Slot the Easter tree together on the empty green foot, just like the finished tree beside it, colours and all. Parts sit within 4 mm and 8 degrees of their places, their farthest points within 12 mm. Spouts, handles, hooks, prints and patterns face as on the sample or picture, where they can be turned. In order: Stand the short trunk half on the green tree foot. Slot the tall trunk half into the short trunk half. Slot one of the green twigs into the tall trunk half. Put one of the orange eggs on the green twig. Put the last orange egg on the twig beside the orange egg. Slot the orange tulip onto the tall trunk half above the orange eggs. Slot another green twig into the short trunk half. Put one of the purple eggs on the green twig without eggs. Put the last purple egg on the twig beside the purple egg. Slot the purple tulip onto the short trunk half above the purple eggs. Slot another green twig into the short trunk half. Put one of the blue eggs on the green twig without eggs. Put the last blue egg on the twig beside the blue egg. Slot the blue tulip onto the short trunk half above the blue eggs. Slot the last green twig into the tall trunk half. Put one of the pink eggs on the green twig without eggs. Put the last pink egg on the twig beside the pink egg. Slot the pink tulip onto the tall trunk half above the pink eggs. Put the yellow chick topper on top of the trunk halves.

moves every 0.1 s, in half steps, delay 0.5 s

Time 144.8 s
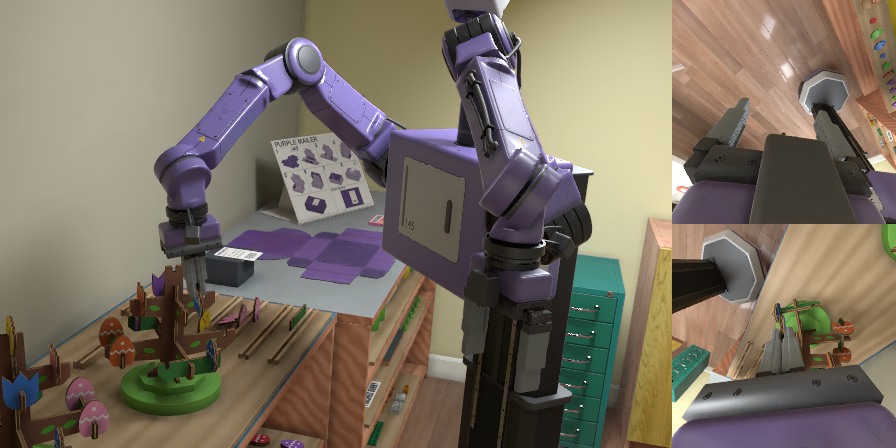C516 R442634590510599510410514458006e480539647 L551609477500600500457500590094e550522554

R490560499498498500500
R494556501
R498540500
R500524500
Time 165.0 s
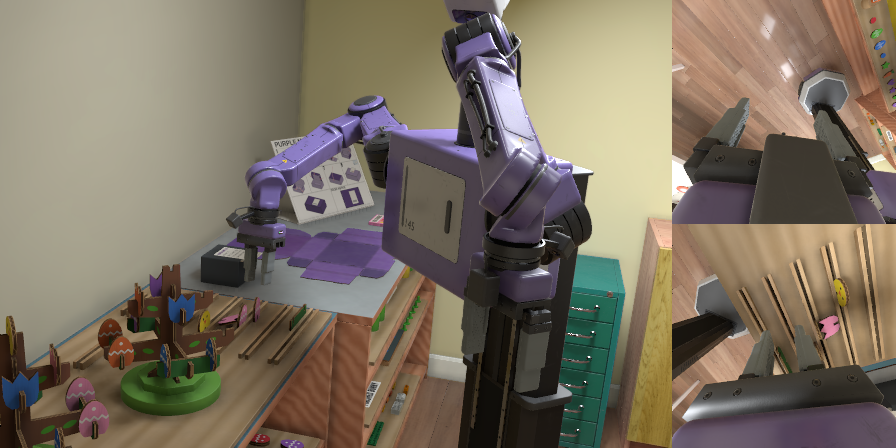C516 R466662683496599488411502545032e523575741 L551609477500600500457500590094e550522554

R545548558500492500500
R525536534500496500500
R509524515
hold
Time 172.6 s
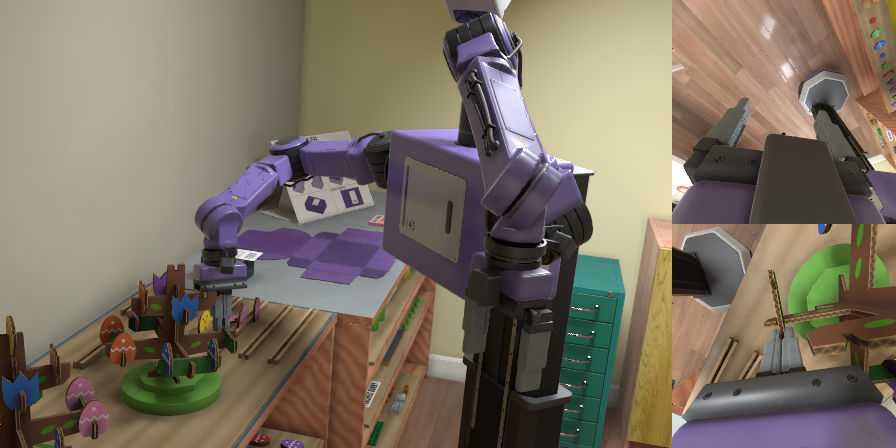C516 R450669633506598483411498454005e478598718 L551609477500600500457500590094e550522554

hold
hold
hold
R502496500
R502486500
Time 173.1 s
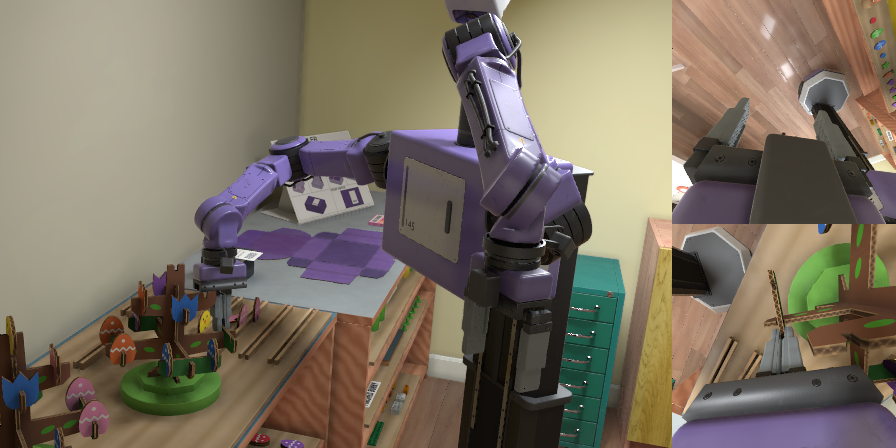C516 R450669633506598483411498454005e478598718 L551609477500600500457500590094e550522554

R500472502
R501456510502504500500
R502448522502508498514
R505462552504516498500
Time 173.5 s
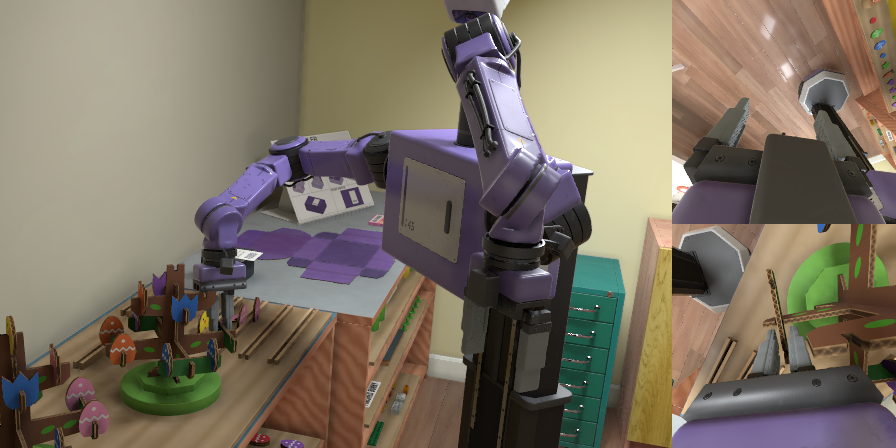C516 R450669633506598484411497454018e478598718 L551609477500600500457500590094e550522554

R507488584506522497500
R510514612510534497500
R511528626512542497500
R512532631514550497500
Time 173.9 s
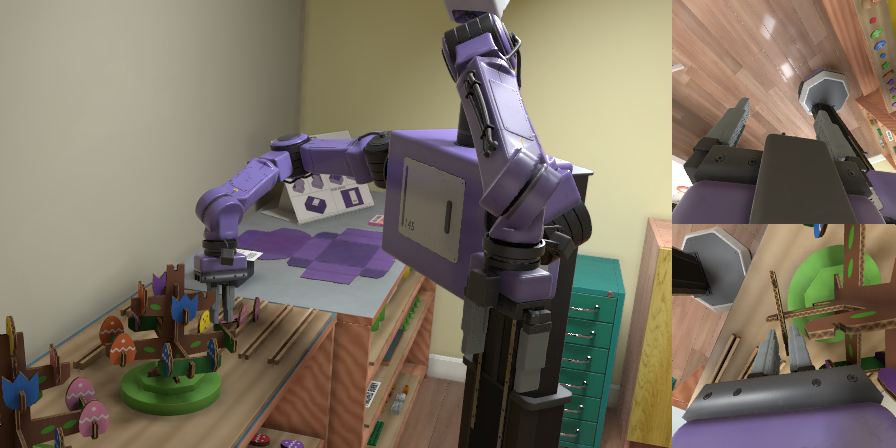C516 R450663634505599484410497456018e479596719 L551609477500600500457500590094e550522554

R512534631514552499500
R512534631514552501500e573458534
R510534632512548501500e569458526
R509532626510542501500e562460521
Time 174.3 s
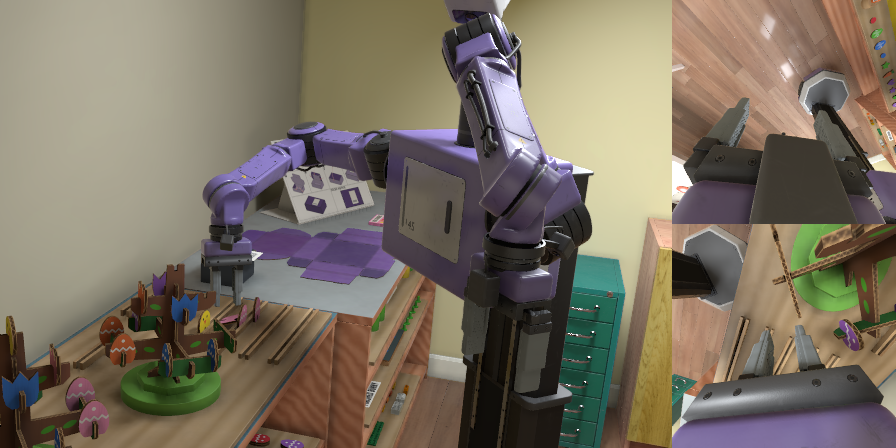C516 R451662650504599487404501472032e488591727 L551609477500600500457500590094e550522554

R510530612508534501500e551472514
R506528586506522501500e531478507
R505528560504514500500e514490503
R503522532
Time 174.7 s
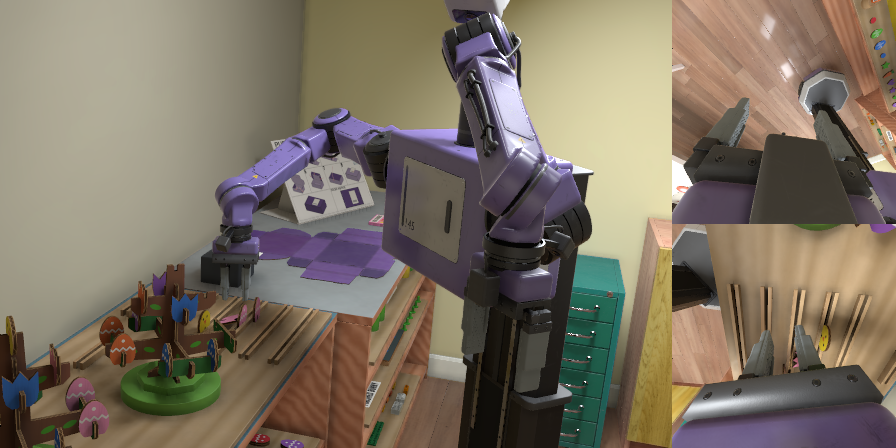C516 R453668675502600495400502505032e502583736 L551609477500600500457500590094e550522554

R501518512
hold
R500504500
hold
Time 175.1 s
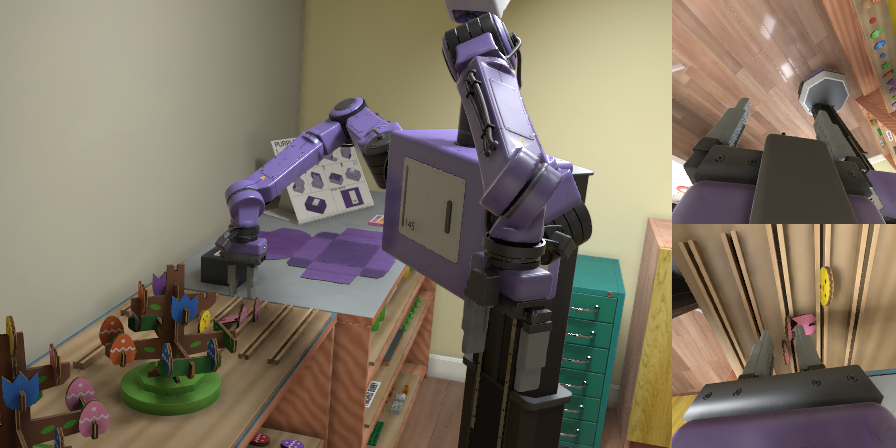C516 R455674695500600499403501525032e512577739 L551609477500600500457500590094e550522554

hold
R500512500500500502500
R500524500502500502500
R502536502
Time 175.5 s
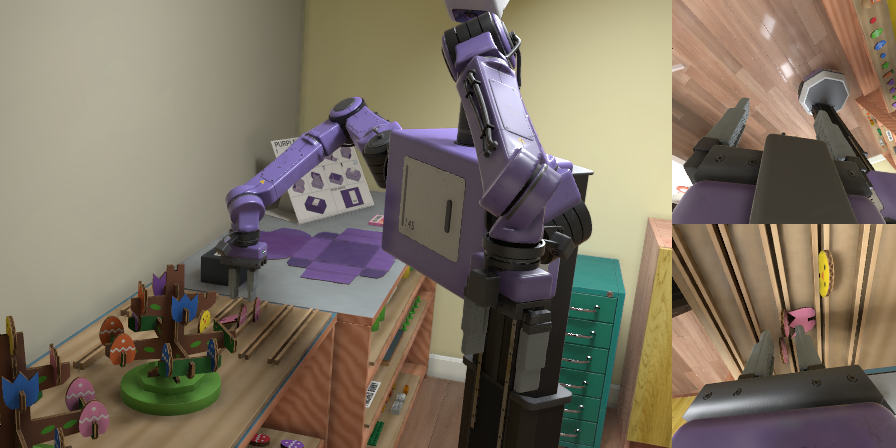C516 R455677698501600499404501527032e512577739 L551609477500600500457500590094e549522554

R500538502
R500532500
R500520500
hold
R500502500500500500468
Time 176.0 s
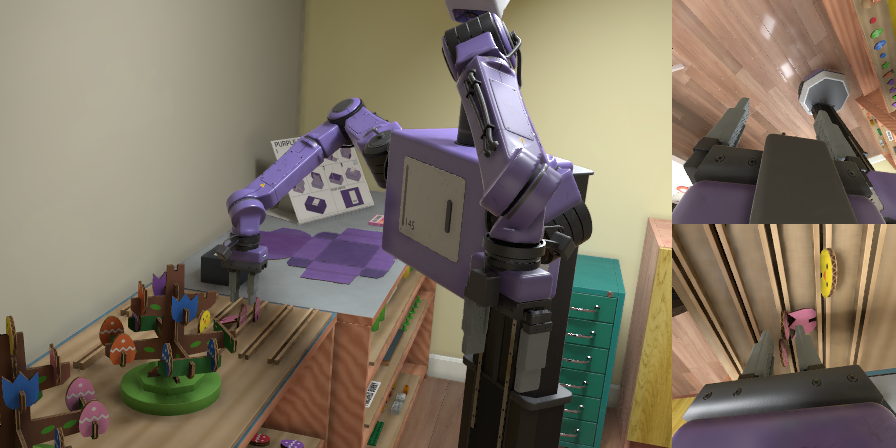C516 R455680698500600500404500527032e511578739 L551609477500600500457500590094e549522554

hold
hold
hold
R504498498
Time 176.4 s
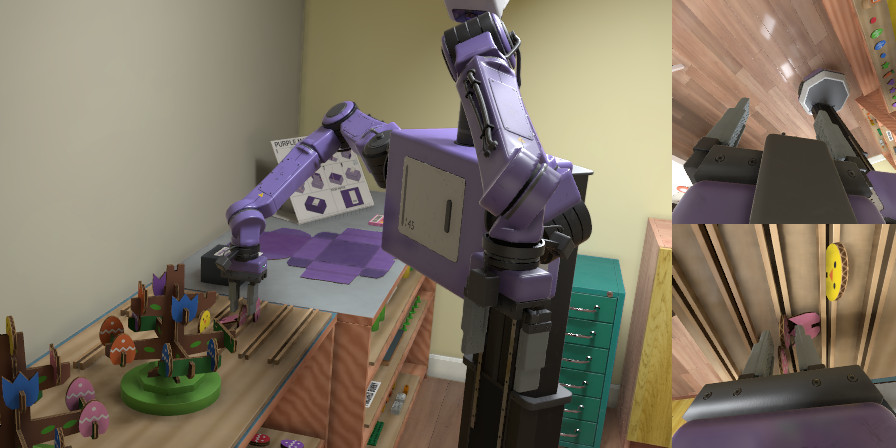C516 R455685698500600500404500527032e509580738 L551609477500600500457500590094e549522554

R504486498
R504468498
R504442498
R504426496
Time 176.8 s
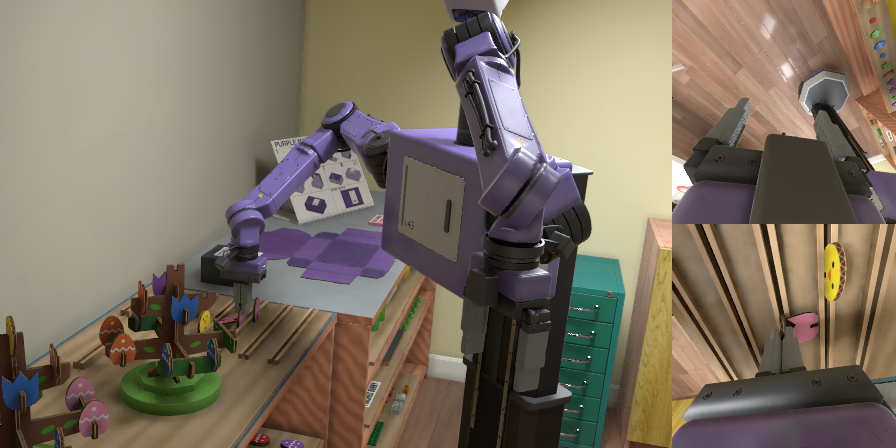C516 R454686698500600501404499527006e508580738 L551609477500600500457500590094e549522554

R500426478498506500500
R494438454498514498500
R489452419496528496500
R484458387494542497500
R482460369492556495500
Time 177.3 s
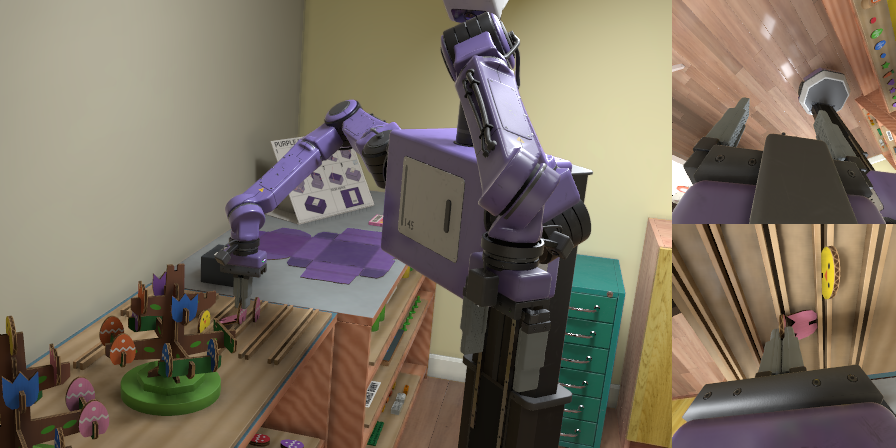C516 R455680698500600500404500527006e511578739 L551609477501600500457500590094e549522554

R482460365491562493500
R482460367491564493500
R482460367491564493500
R485462375493556493500
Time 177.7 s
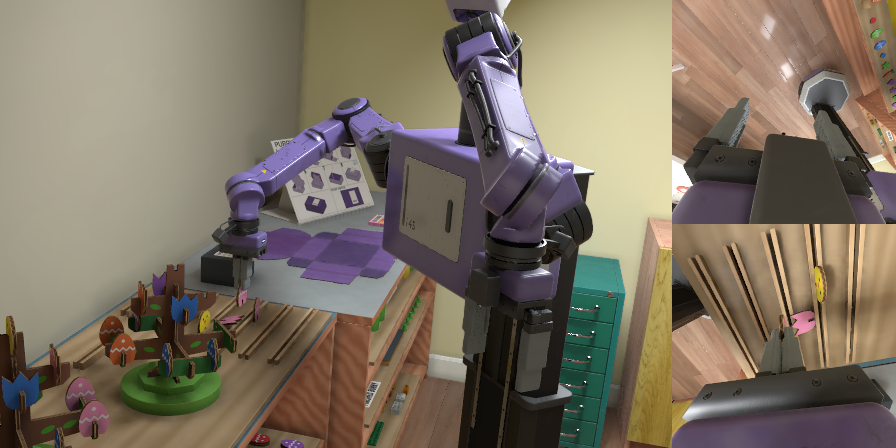C516 R454668690501600499406501535006e512578739 L551609477500600500457500590094e549522554

R486468387495544492500e425534444
R490480409495530494500
R492492434498518496500
R495502464498510500500
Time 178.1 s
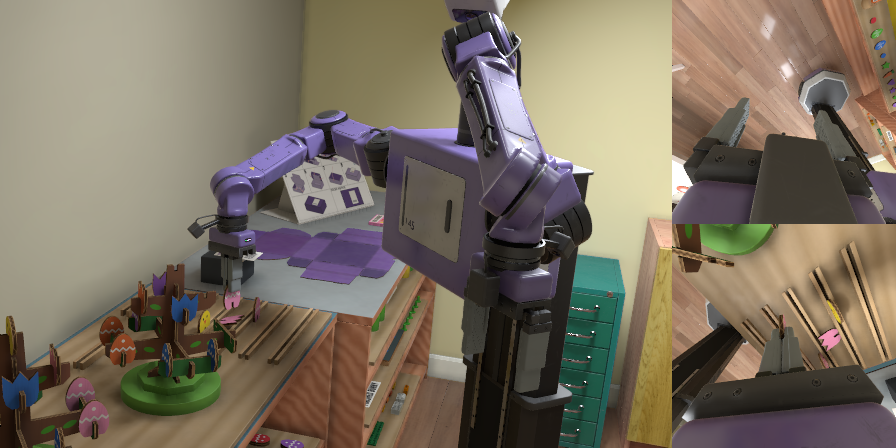C516 R451660665503600493427507568006e498585734 L551609477500600500457500590094e549522554

R497508486
R500508498
hold
R500502502
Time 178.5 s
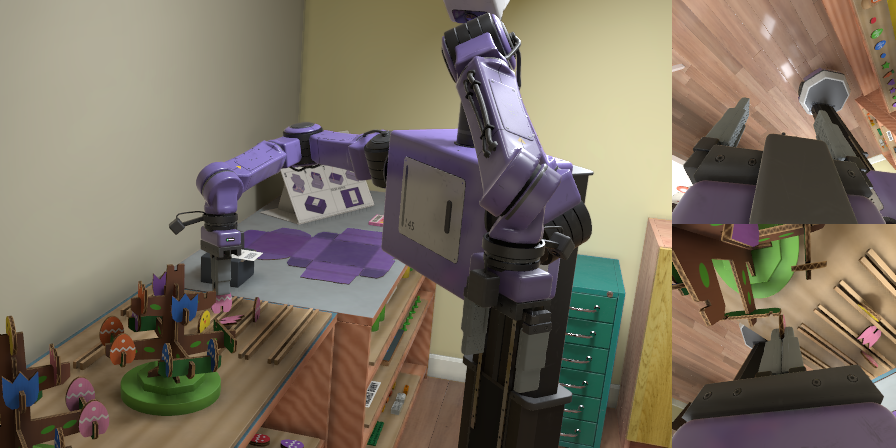C516 R448654643505599489451512586006e484591724 L551609477500600500457500590094e550522554

hold
hold
hold
R500508502498500498500
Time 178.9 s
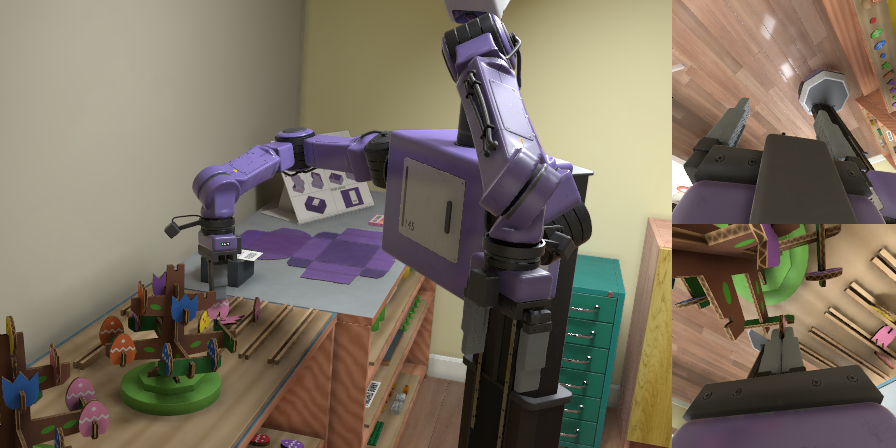C516 R448655639505599488455513588006e481593721 L551609477500600500457500590094e550522554

R500516502498500496500
R500524502
R498524500
R500520500498500500500
R500514500
R500510500
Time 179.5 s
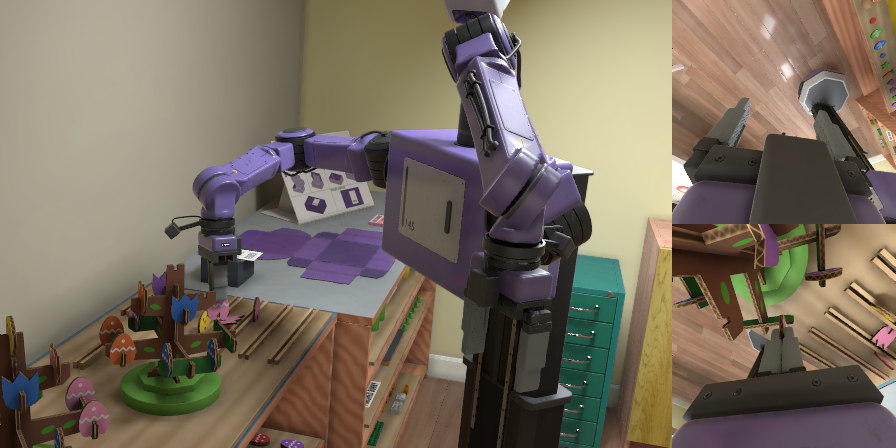C516 R448656639505599487455514588006e481593721 L551609477500600500457500590094e550522554

hold
hold
hold
R502504500498500502500
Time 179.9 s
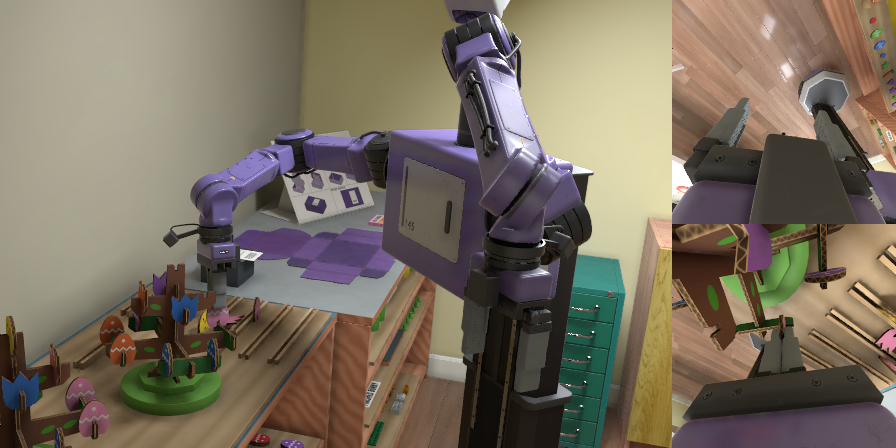C516 R447660639506599486455515588006e481594721 L551609477500600500457500590094e550522554

R504506500
R504510498
R502514498
R500516496
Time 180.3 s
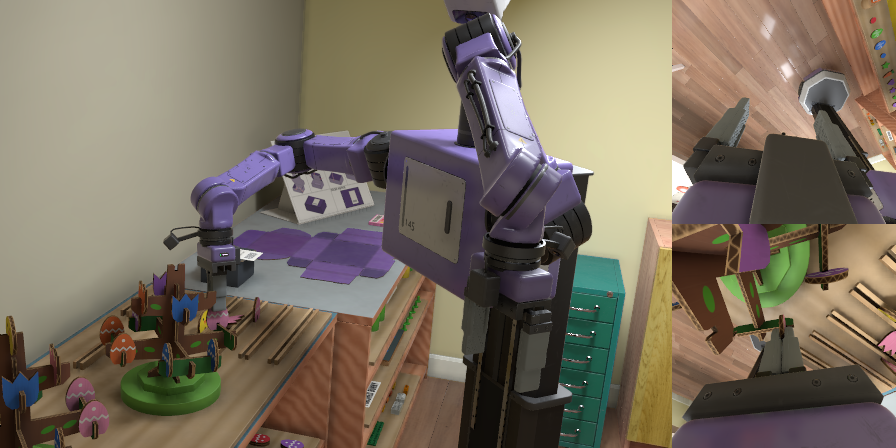C516 R447661639506599486455516588006e481594721 L551609477500600500457500590094e550522554

R500516496
R500514496
R500512498
hold
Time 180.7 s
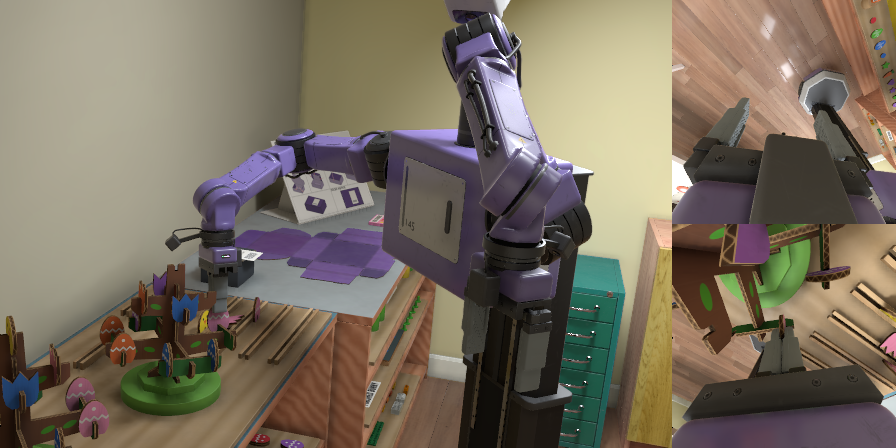C516 R448662639505599485455516588006e481594722 L551609477500600500457500590094e550522554

R500504498500500502500
R502502496506500503500
R501498494513502507500
R503494494517502507500
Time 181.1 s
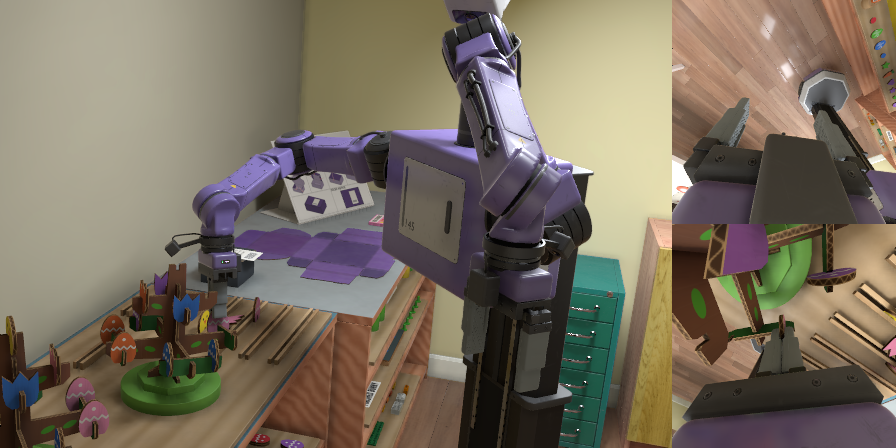C516 R448665639505599485455516588006e481595721 L551609477500600500457500590094e550522554

R503492494517500507500
R502492496513500507500
R500490498508500505500
hold
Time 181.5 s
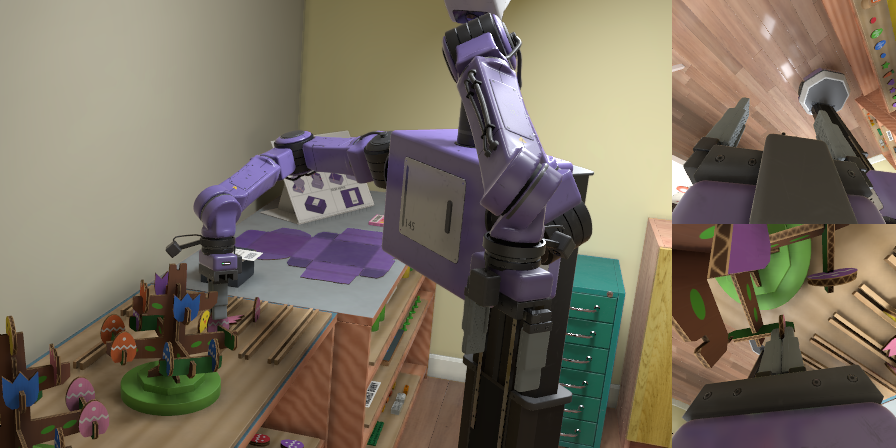C516 R448665639504599487455513588006e481595721 L551609477500600500457500590094e550522554

R500496500502500500500
hold
hold
R500500500500500500519
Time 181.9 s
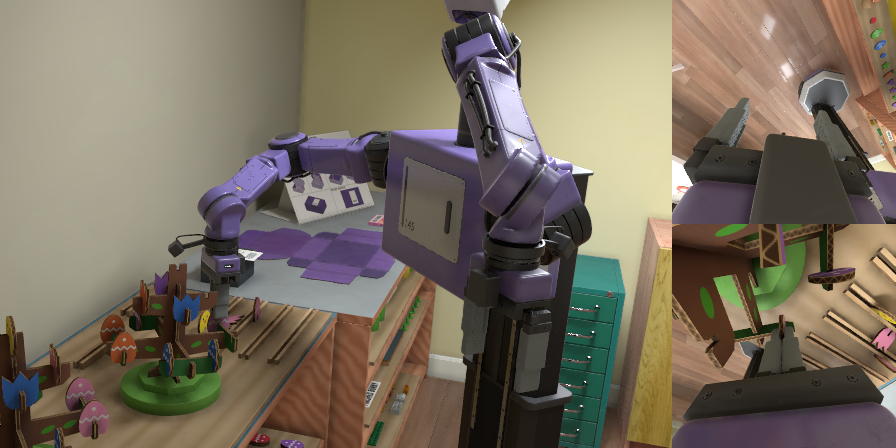C516 R448664638499600497455502589006e478595718 L551609477500600500457500590094e550522554

hold
hold
hold
R500498500
R500486500
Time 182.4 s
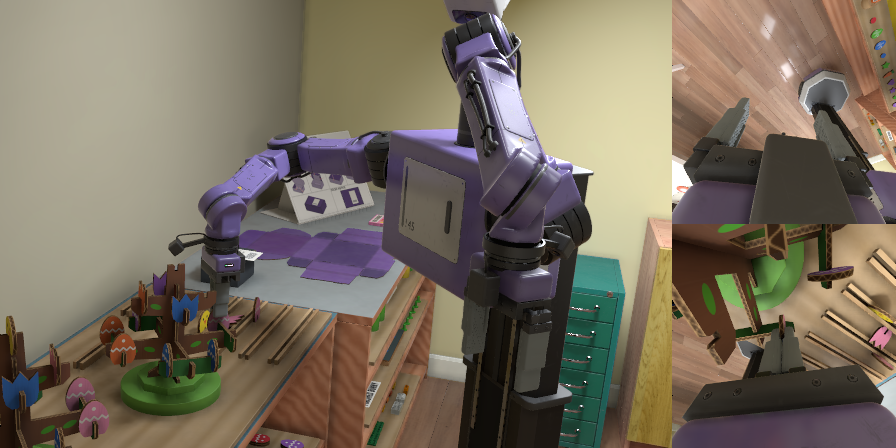C516 R448663638499600498455501589006e477595717 L551609477500600500457500590094e550522554

R500470500
R503448506500498500500
R505438516500494500508
R508454541498488500500
R512482569498480500500
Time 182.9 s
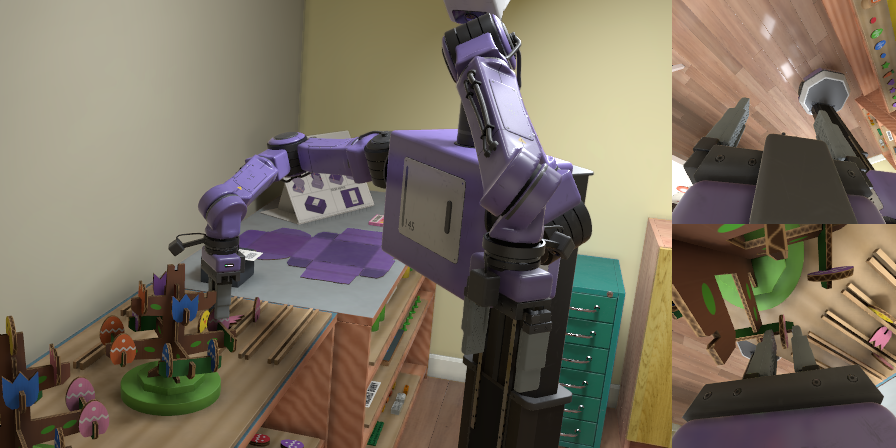C516 R448663638499600498455501589025e477595717 L551609477500600500457500590094e550522554

R519514601496470500500
R522532618494460503500
R525542626492452505500e621458570
R525542626492448505500e617450554
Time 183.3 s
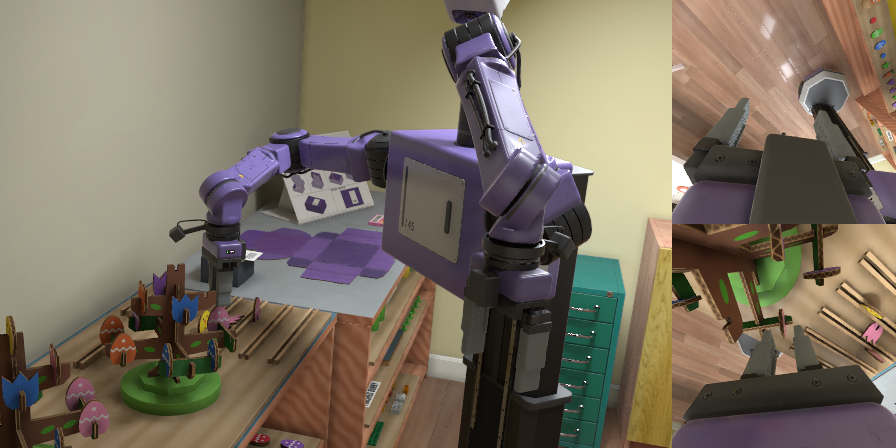C516 R449655639499600498454501589033e478593719 L551609477500600500457500590094e550522554

R525542626492446505500
R523542626493444507500
R523542626493446507500
R523542628493450507500
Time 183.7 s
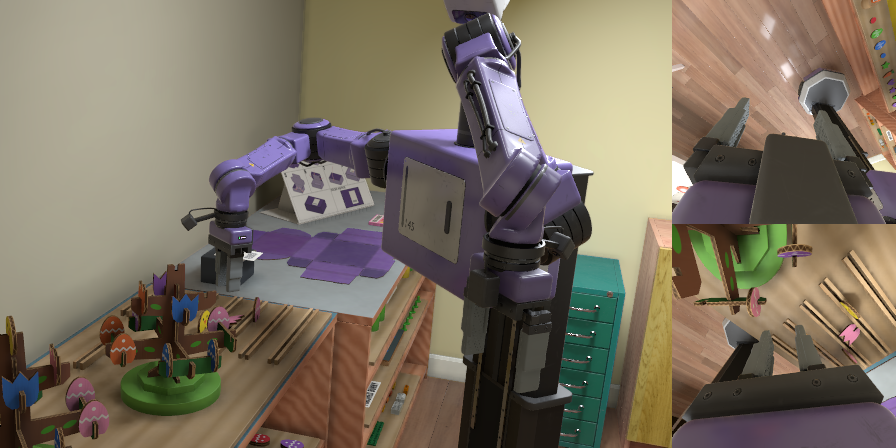C516 R451655656498600495438503579033e492587731 L551609477500600500457500590094e550522554

R523540620495458507500
R522538609495466507500e544478500
R517536585496476504500
R511532561498484502500
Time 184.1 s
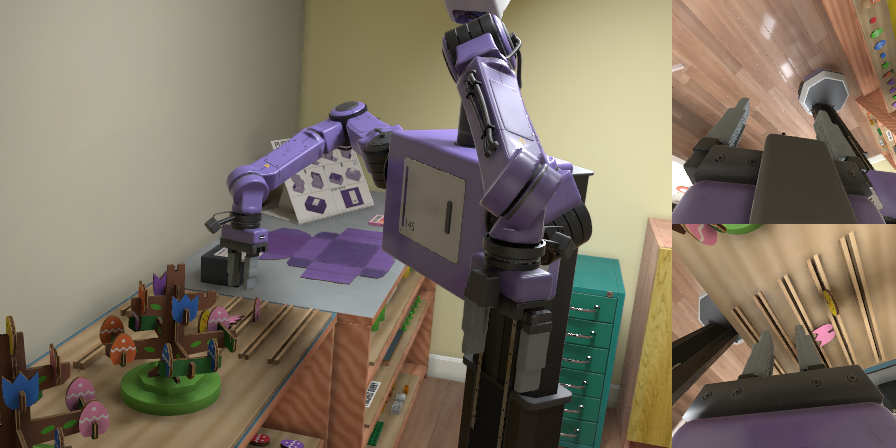C516 R456663680498599489415504553033e514578740 L551609477500600500457500590094e550522554

R505526532
R501518514
hold
hold
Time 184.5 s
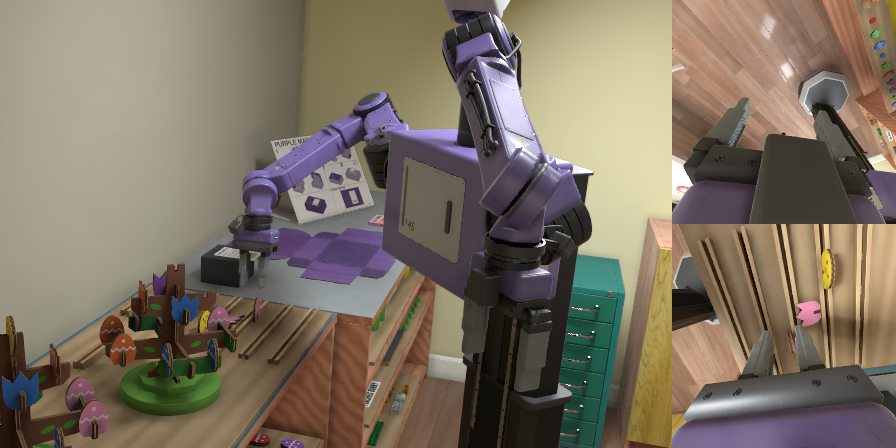C516 R460671702497599484404501526033e527573741 L551609477500600500457500590094e550522554

hold
hold
hold
R502512498
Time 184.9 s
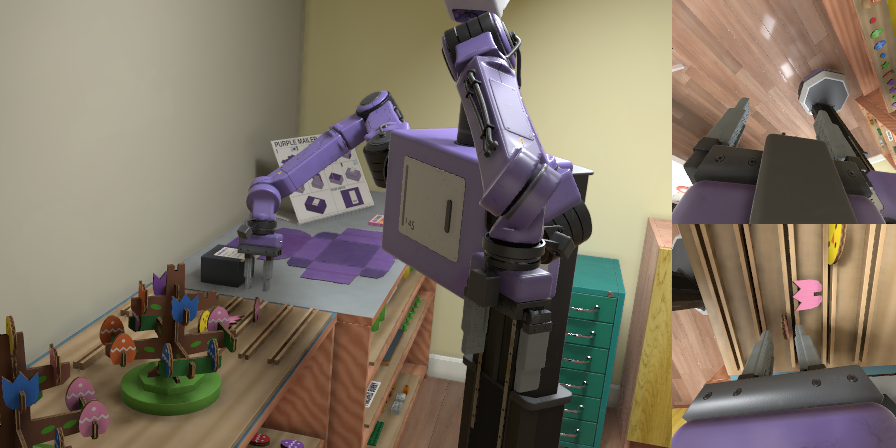C516 R462676711497598482402501519033e528573741 L551609477500600500457500590094e549522554

R502526498502500502500
R502538498
R500540500
R500532500
R500520500
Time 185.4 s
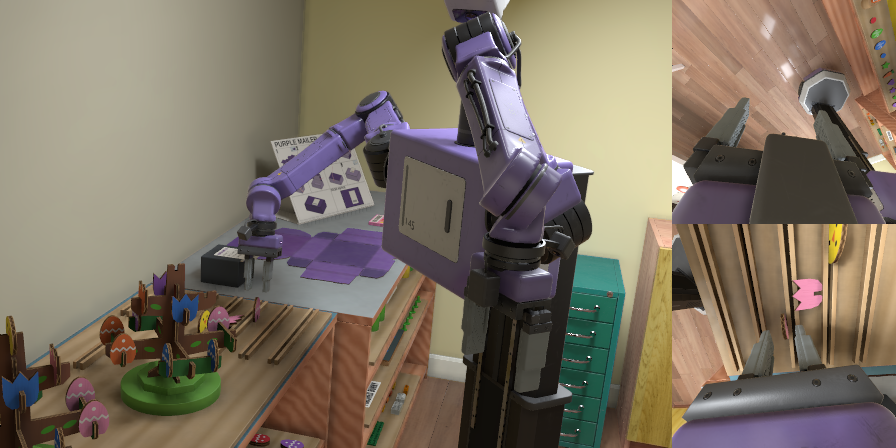C516 R462677711497598483402501520033e528573741 L551609477500600500457500590094e549522554

R500510500
R500504500500500500468
hold
R500500500
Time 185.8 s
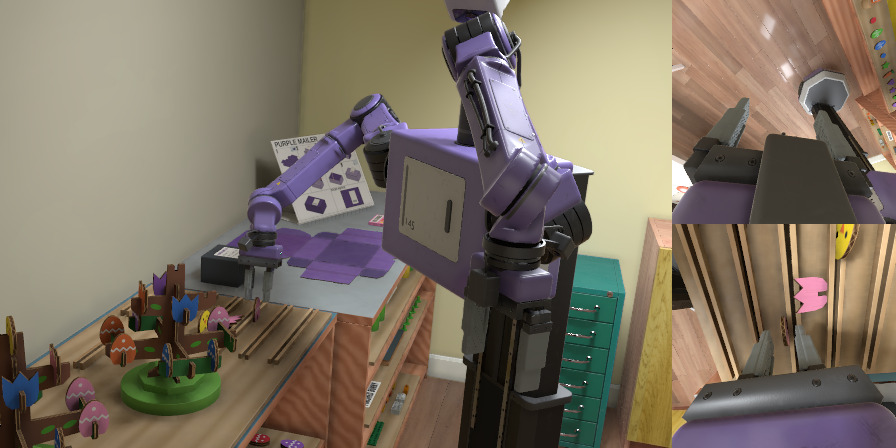C516 R462684711497599484402500520033e525575741 L551609477500600500457500590094e549522554

hold
R500498500
R502486500
R500470500
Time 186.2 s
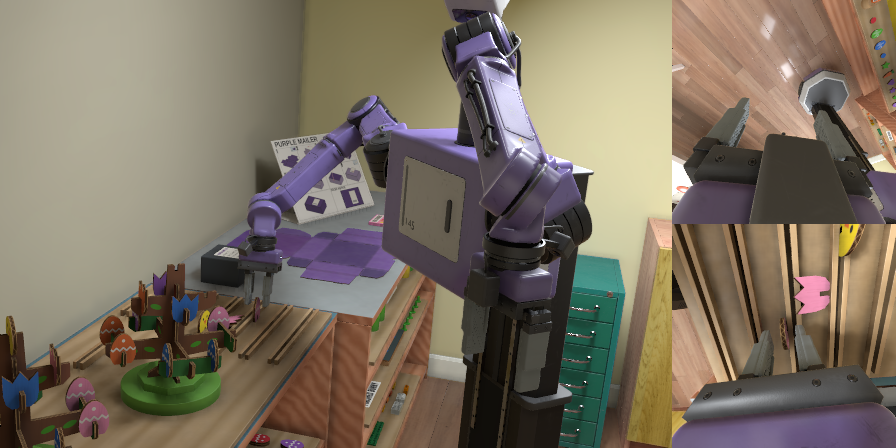C516 R462686711497599483402500519018e523576741 L551609477500600500457500590094e549522554

R500448498
R497432490500502500500
R493420464502508500500e526476498
R488414437502512500500e514480497
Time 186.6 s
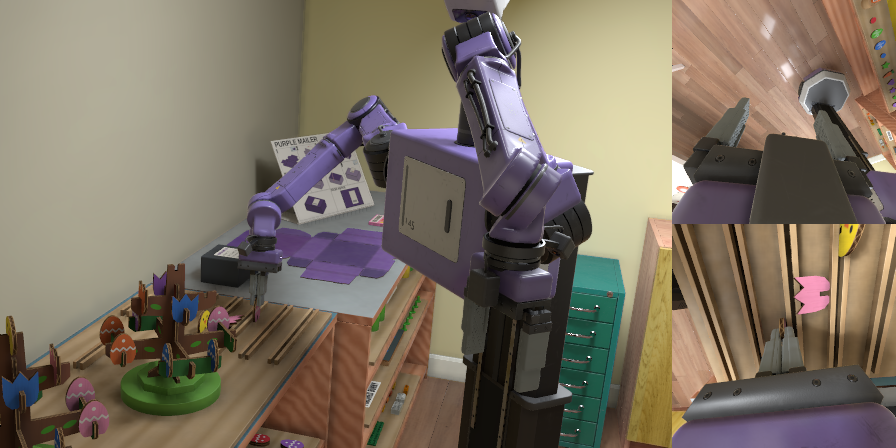C516 R462685711497599483402500519006e523576741 L551609477500600500457500590094e549522554

R483410415504518502500e502486498
R479408403504524504500e490496499
R479408399504530504500
R481410395504534504500
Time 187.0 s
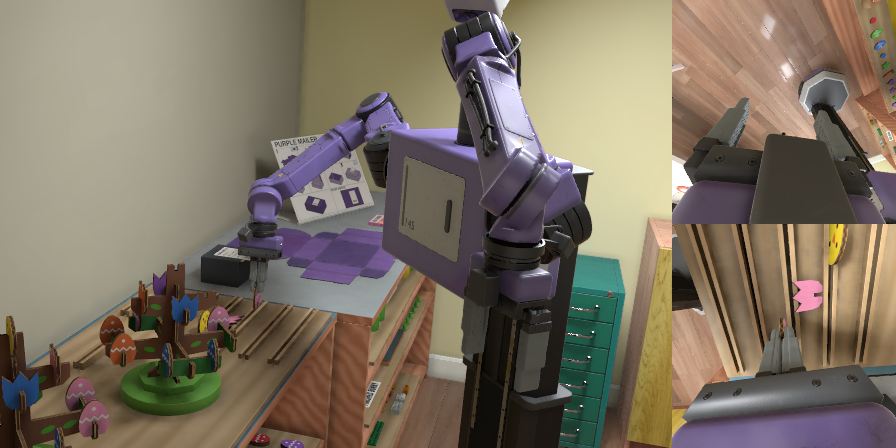C516 R461675710496599484402500520006e528574741 L551609477500600500457500590094e549522554

R482416391505536506500
R484422387505538506500
R488432381503540508500
R493442374503540508500
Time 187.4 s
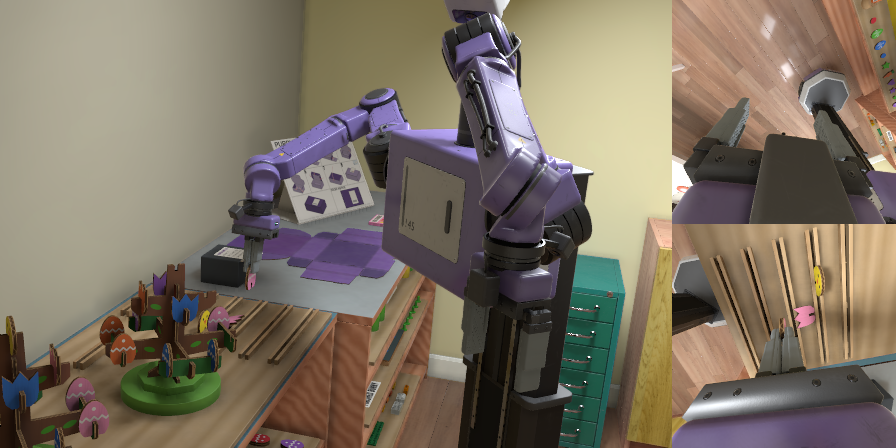C516 R458658694493599487406497533006e529571741 L551609477500600500457500590094e550522554

R499456370503540510500
R504468365501538510500
R510484363501536510500
R514496364501534510500e361568386
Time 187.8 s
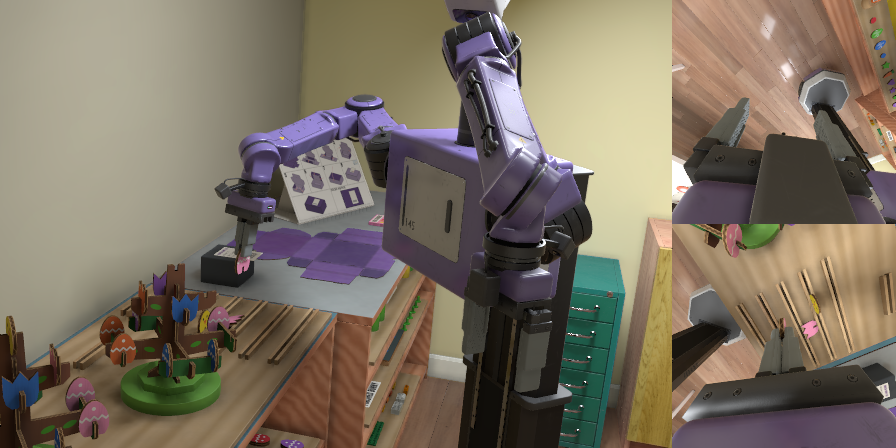C516 R455642673487599493416493554006e519575740 L551609477500600500457500590094e549522554

R515508378501530508500
R515518396499524506500
R511526421499516506500
R511530439498512504500
